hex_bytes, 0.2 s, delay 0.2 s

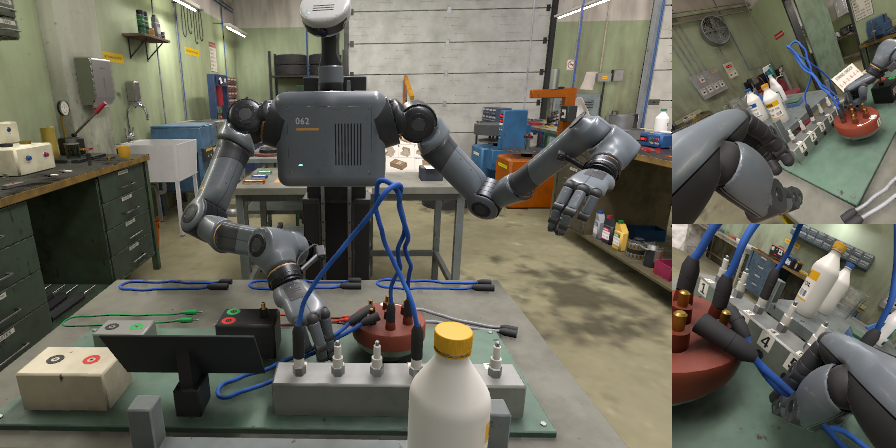R -23 428 675, 28 95 -16, 33 -25 -91, 0, tips 16 42 123, 24 49 125, 6 46 123, -13 42 57. L 428 252 829, -40 90 -14, 51 35 79, 24, tips 17 -27 124, 25 -67 124, 6 -67 124, -13 -40 67. Base. Camera 473, 0 28 96, 100 1 0

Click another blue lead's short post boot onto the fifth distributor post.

8178056ED800800800FFF800800800800800800800800800800800800800800800800800800C0B800800800800800800800800800800800800800800800
